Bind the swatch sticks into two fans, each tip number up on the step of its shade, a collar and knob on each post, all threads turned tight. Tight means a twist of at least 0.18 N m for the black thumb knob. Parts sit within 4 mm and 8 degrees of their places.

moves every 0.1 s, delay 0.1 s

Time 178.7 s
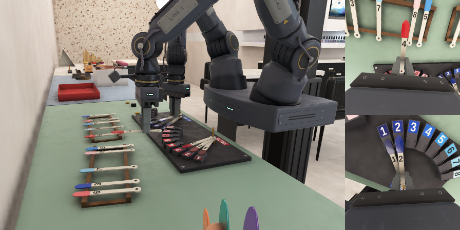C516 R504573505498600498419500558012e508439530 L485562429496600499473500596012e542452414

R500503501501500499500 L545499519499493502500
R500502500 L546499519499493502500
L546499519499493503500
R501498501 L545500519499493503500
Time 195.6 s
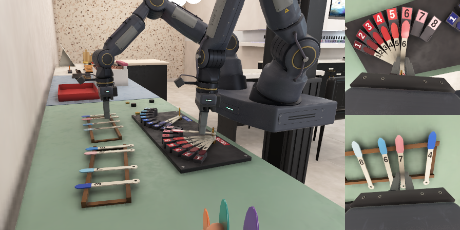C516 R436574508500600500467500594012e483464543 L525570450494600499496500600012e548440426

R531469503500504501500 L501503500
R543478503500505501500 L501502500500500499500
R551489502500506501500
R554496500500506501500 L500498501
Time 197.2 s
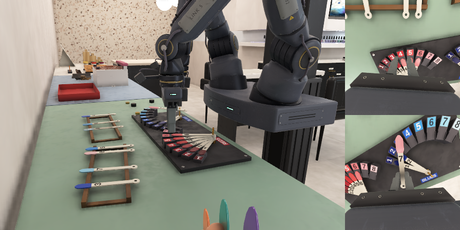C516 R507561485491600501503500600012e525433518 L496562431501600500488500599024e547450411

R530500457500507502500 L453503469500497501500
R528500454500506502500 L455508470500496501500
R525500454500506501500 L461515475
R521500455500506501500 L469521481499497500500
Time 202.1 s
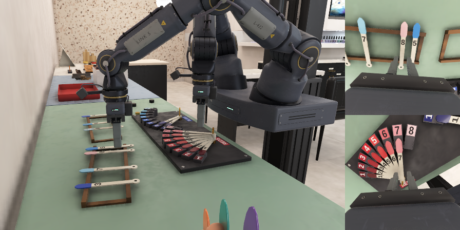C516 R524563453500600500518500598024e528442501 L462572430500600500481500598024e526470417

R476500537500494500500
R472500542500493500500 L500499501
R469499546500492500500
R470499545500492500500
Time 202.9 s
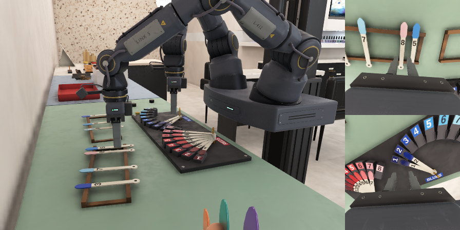C516 R501562486500600500497500600034e513437525 L462572430500600500481500598024e526470417

R469499546500492500500
R469500546500492501500
R470500545500492501500
R470499545500492500500
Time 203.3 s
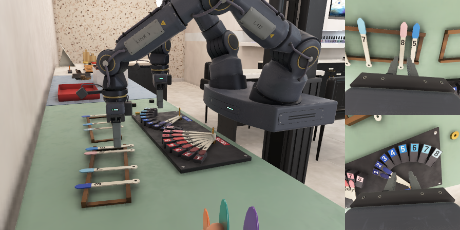C516 R487562506500600499485501599034e508436541 L462572430500600500481500598024e526470417

R469500545501492500500
R469503545501492501500
R470509544500492501500
R471515544500492500500
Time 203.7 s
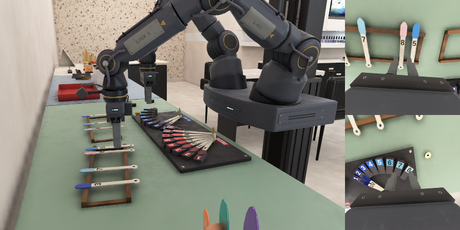C516 R474563525500600500474500597034e505438555 L462572430500600500481500598024e526470417

R476521537500493500500e481521521
R481523529500495500500
R488519518501497501500
R494512509501498501500
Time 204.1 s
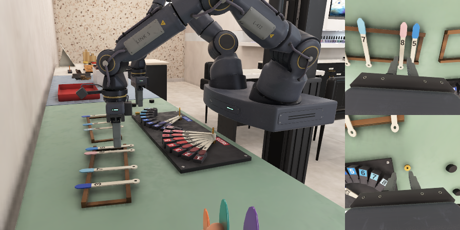C516 R463571541501600499465501594034e498446565 L462572430500600500481500598024e526470417

hold
R500501500
R501499500
R501499500
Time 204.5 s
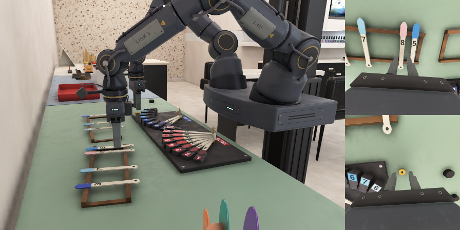C516 R462575543500600500463500593034e495449565 L462572430500600500481500598024e526470417

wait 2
R501499499 L501500499
R501499498
hold
L501499499
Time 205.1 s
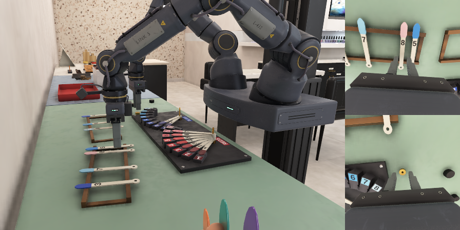C516 R462575543500600500463500593034e495448565 L462573430500600500481500598024e526470417

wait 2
L502501500
L503504499500499501500
L503509499
L502511499
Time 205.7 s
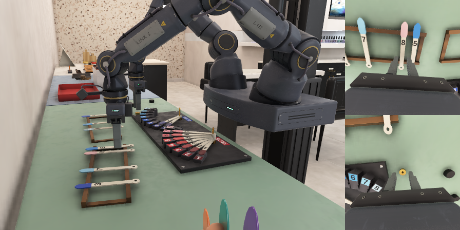C516 R462575543500600500463500593034e495448565 L462573429500600500481500598024e526470417

L501510500
L501506499
L501503500
hold
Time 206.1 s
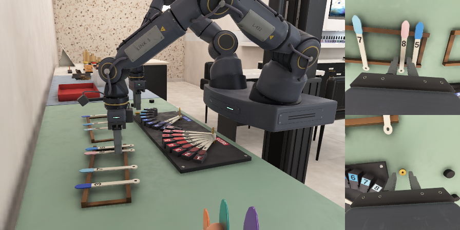C516 R462575543500600500463500593034e495448565 L462577429500600500480500598024e525472417

L501499500
L501499499500500500476
hold
hold
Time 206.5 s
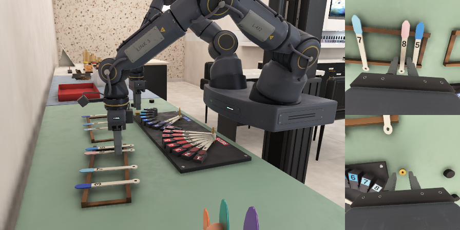C516 R462575543500600500463500593034e495448565 L462578429500600500480500598024e525473417

hold
hold
hold
L501498500e501503497
L501491500
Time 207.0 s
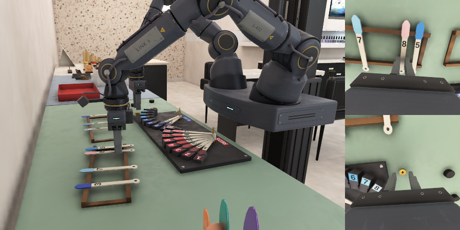C516 R462575543500600500463500593034e495448565 L462578429500600500480500598012e525473417

L502482501
L507471503500502500500
L514465505500504500500
L524470509500506501500
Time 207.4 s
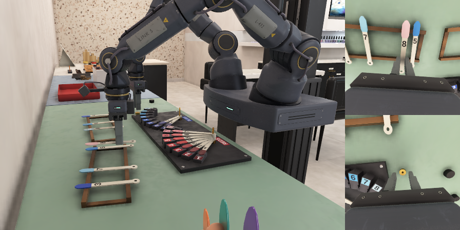C516 R462575543500600500463500593034e496449565 L464569430500600500482500598012e528469416

L533479513500509502500
L541489516500511502500
L545496517500512502500
L546499518500513503500
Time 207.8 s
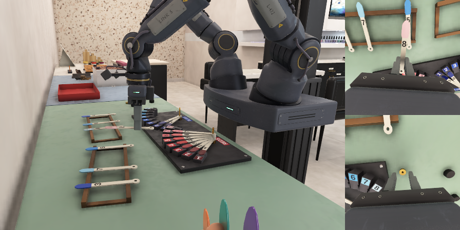C516 R462575543500600500463500593034e496449565 L481562436496600499498500600012e540453415

L547500519501513503500e522481497
L547500518501513502500e521484498
L547500518500513502500e520484501
L547499518500513502500e519484504
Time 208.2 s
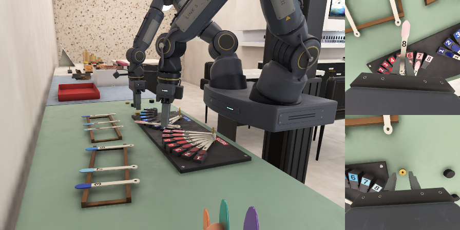C516 R462575543500600500463500593034e495449565 L498562443492600501515500599012e548446415

L547499519501513502500
L546500518501512502500
L542501517501511502500
L531502512501509501500
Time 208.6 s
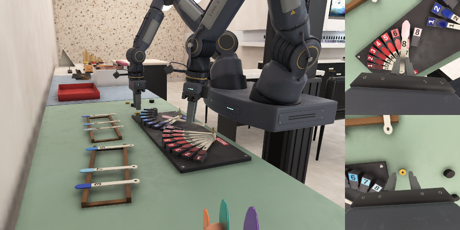C516 R462575543500600500463500593034e495449565 L518562451489599503533500594012e556439418

L522504509501506501500
L513505505
L506503502500501500500
hold
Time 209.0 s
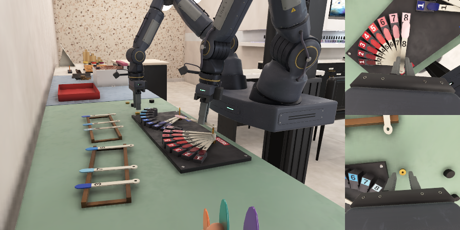C516 R462575543500600500463500593034e495449565 L525563454488599505540500592012e557437421

hold
hold
R502502500 L500501500
R502505500
R502509500 L500502500
